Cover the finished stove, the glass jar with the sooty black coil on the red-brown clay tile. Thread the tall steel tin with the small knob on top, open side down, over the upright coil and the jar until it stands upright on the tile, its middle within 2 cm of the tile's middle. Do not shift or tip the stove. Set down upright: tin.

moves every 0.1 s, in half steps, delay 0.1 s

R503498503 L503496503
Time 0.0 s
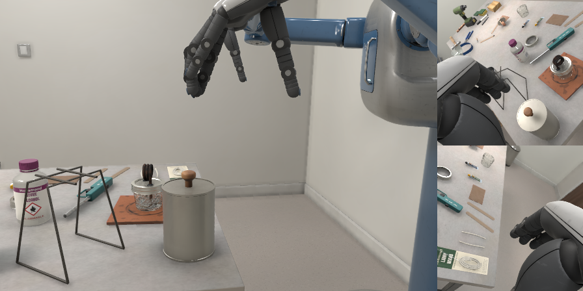C512 R499510537501600500401501516136t521485675i530648677m506649678r482650673l460647646e544465644 L511508410499600500599501484136t521515675i530352677m506351678r482350673l460353646e622515371

L494502503t500497501i500503501m500504500r500504500l500503501
L480510504500502500500t500496501i500505501m500505500r500505500l500503502
L456524503500506500500t500495501m500505500r500505500
L432536506500510500500t500496501i500504500m500505500r500505500
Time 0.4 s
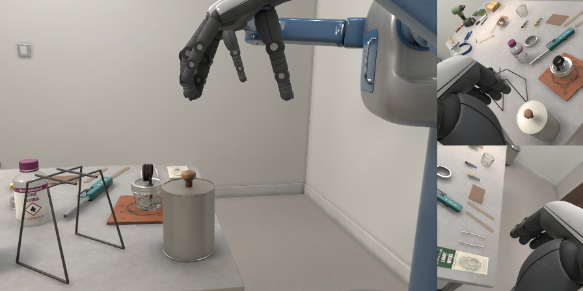C512 R499510537501600500401501516136t521485675i530648677m506649678r482650673l460647646e544465644 L506511410500600500598500482134t522511676i530357678m506356678r482355673l460356647e620513370

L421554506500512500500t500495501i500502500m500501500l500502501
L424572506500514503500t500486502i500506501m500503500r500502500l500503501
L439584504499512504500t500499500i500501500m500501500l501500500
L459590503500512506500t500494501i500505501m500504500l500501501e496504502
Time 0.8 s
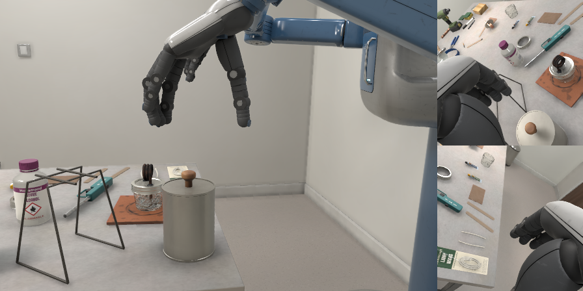C512 R499510537501600500401501516136t521485675i530648677m506649678r482650673l460647646e544465644 L492524411502600500596498473121t522502678i530361679m506358678r482358673l460358649e616505368

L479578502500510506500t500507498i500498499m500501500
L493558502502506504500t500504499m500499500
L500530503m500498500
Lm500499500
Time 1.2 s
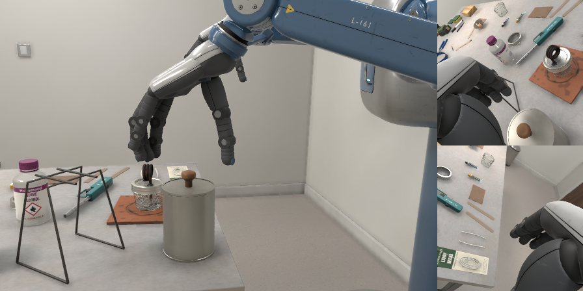C512 R499510537501600500401501516136t521485675i530648677m506649678r482650673l460647646e544465644 L487539411501600500594499467126t521507677i530360678m506359678r482358673l460359649e615507369

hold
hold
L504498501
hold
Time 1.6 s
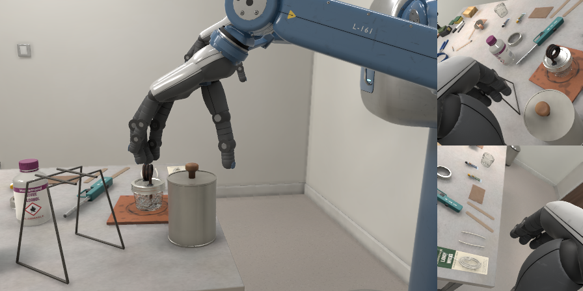C512 R499510537501600500401501516136t521485675i530648677m506649678r482650673l460647646e544465645 L487539411500600500595500467127t521508677i530360678m506359678r482358673l460359649e616508369

L503498506
L504496520
L506498538t500498500i500502500m500502500r500502500
L508506559t500497501i500503501m500501500l500502501
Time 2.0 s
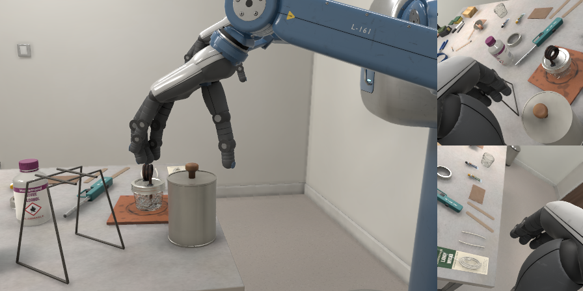C512 R499510537501600500401501516136t521485675i530648677m506649678r482650673l460647646e544465644 L487540415500600500595500468126t521507677i530360678m506359678r482359673l460359649e615508369

L507522566t500491501i500506501m500503500r500505500l500504502
L506550546t500498500i500503500m500503500r500503500l500501500
L504574520i500501500m500501500r500505500l500502501
L504572504501502501500t500493500i500504500m500504500l500502501
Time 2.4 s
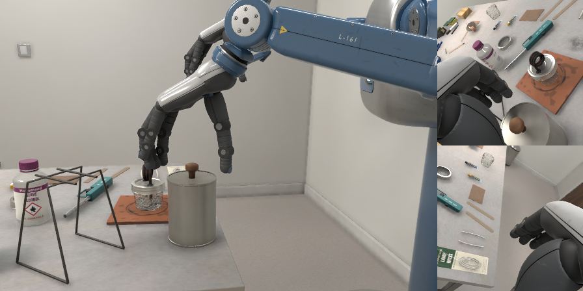C512 R499510538501600500401501516136t521485675i530648677m506649678r482650673l460647646e544465644 L487547424500600499595499468117t521502677i530365678m506362678r482363673l461363651e614508369

L504556501t500499499i500502500r500503500l500502501
L504540501t500497499i500505499m500506500r500505500l500505502
L503528503t500497499i500506499m500508500r500508500l501508503
L504514501t500492500i500509500m500510500r500510500l500510503
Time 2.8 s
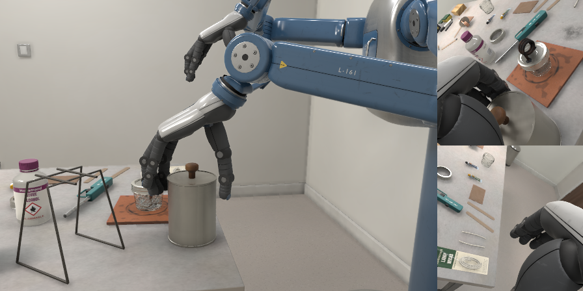C512 R499510537501600500401501516136t521485675i530648677m506649678r482650673l460647646e544465644 L487559424500600500594500467110t522499677i530369678m506367678r482368672l461367653e616514371

Lt500490500m500511500r500510500l500509502
Lt500495500i500507500m500505500r500505500
Lt500501500i500501500m500505500r500504500
L501496501t500492500i500504500m500501500r500503500l500501500
Lt500481500i500507501m500503500
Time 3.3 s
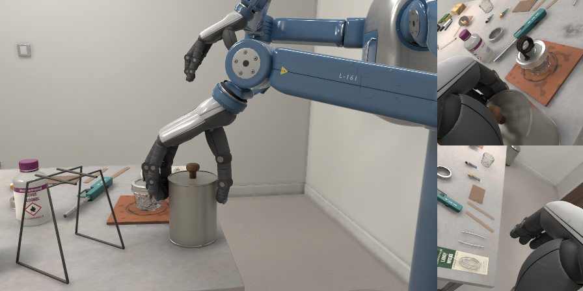C512 R499510537501600500401501516136t521485675i530648677m506649678r482650673l460647646e544465644 L488561424500600500594500467095t522493676i530377678m506377678r483379672l461378655e617515371

Lt501471498i500512500m500505499
Lt501474499i500514500m500507499
Lt501475498i499516499m500510499r500502500l500501500
Li499517499
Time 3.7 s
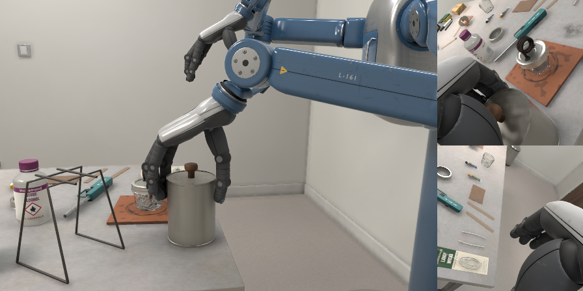C512 R499510537501600500401501516136t521485675i530648677m506649678r482650673l460647646e544465644 L487561424500600500594500467091t521488677i530376678m506376678r483381672l461379656e617515371

L506496503
L506494503
L506494503
hold
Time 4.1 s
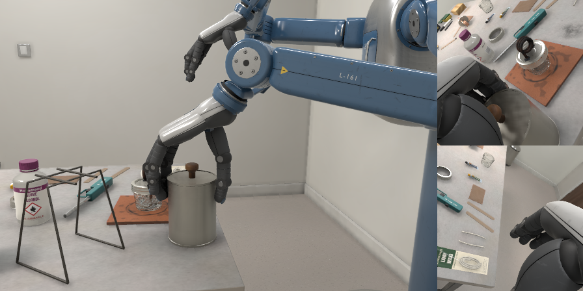C512 R499510537501600500401501516136t521485675i530648677m506649678r482650673l460647646e544465644 L488561424500600500594500467091t521489677i530376678m505377678r483383672l461380656e617515371

hold
hold
L503480503
L506460503
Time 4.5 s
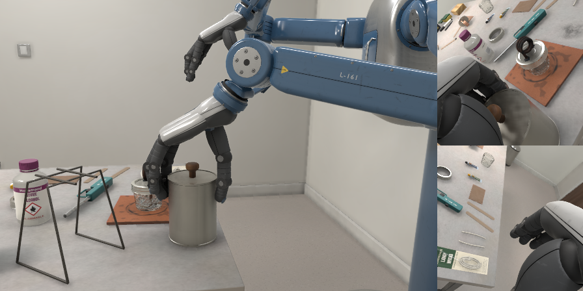C512 R499510537501600500401501516136t521485675i530648677m506649678r482650673l460647646e544465644 L488560424500600500594500467091t522489677i530376678m505377678r483383672l461380656e617515371

L504432504
L503412506
L495394509
L492394515e464424483
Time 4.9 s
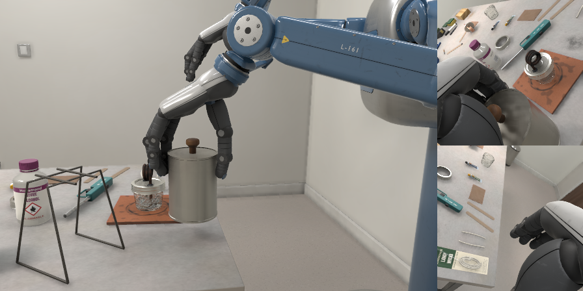C512 R499510537501600500401501516136t521485675i530648677m506649678r482650673l460647646e544465644 L488543425500600500594500467091t522489677i530376678m505377678r483383672l461380656e614507369

L491422516e465428487
L491456516
L492474515
L491474516
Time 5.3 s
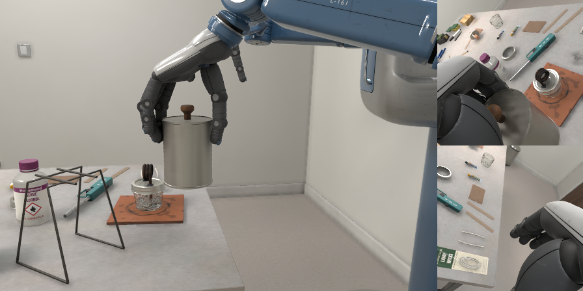C512 R499510537501600500401501516136t521485675i530648677m506649678r482650673l460647646e544465644 L485532428500600499594500467091t522489677i530376678m505377678r483383672l461380656e609497367

L491474516e483430492
L492474515e483440495
L495472514e482484502
L491480519e469534513
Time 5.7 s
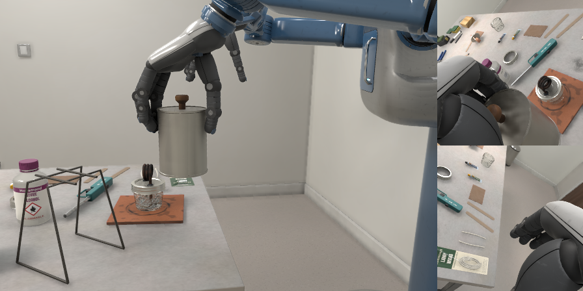C512 R499510537501600500401501516136t521485675i530648677m506649678r482650673l460647646e544465644 L483527431501600499594499467091t522489677i530376678m505377678r483383672l461380656e606485366

L486490525e459566522
L480496531e446582532
L479496532e445582536
L479496532e448572536
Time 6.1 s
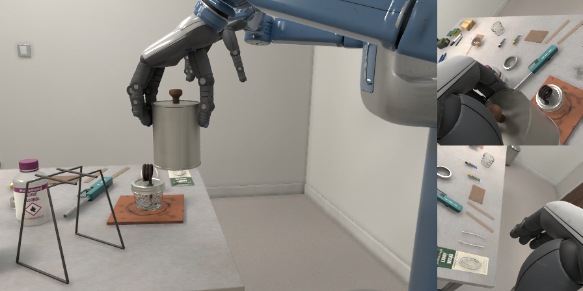C512 R499510537501600500401501516136t521485675i530648677m506649678r482650673l460647646e544465644 L479525436500600500594500467091t522489677i530376678m505377678r483383672l461380656e599494369

L479496532
L467496545
L452496564
L443500578
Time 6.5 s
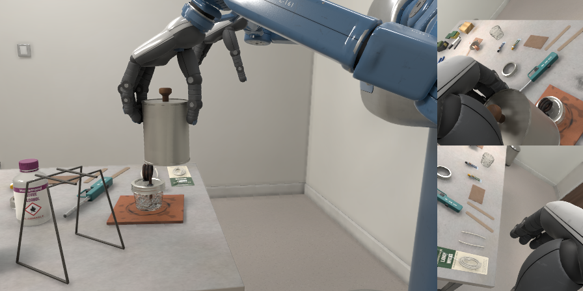C512 R499510537501600501401501516136t521485675i530648677m506649678r482650673l460647646e544465644 L472525444500600500594500467091t522489677i530376678m505377678r483383672l461380656e588505377

L441502579
L455510562
L475518537
L492516515
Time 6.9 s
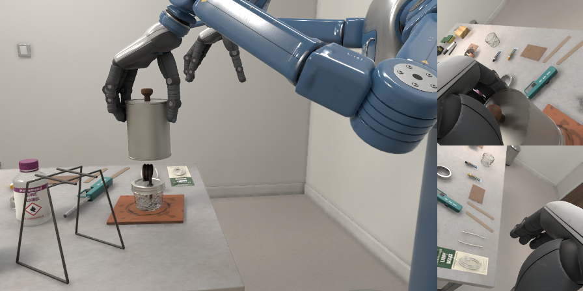C512 R499510538501600500401501516136t521485675i530648677m506649678r482650673l460647646e544465644 L460527458501600500594499467091t522489677i530376678m505377678r483383672l461380656e571514390

L502508504
hold
hold
L503498503
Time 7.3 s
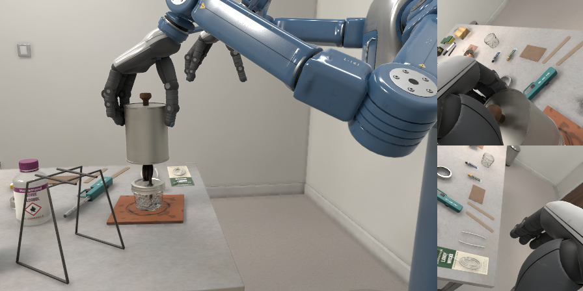C512 R500510537501600500401501516136t521485675i530648677m506649678r482650673l460647646e544465644 L460529459500600500594500467091t522489677i530376678m505377678r483383672l461380656e570516391

L503510503
L503522500
L503542500
L503554500
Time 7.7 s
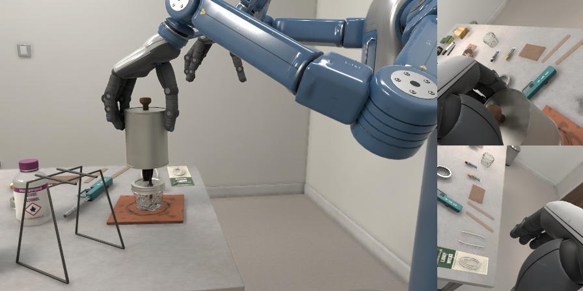C512 R499510537501600500401501516136t521485675i530648677m506649678r482650673l460647646e544465644 L459532459500600500594500467091t522489677i530376678m505377678r483383672l461380656e571517391

L503552500
L503542500
L503536503
L503536503
